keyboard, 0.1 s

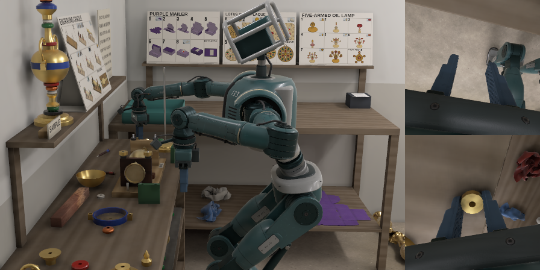R -289 658 2438, 0 100 0, -36 0 93, 27. L -51 559 1533, 0 100 0, 3 0 100, 40. Base. Camera 1420, 0 25 97, 100 -1 0

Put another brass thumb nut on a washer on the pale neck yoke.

R> r7 j1 x27
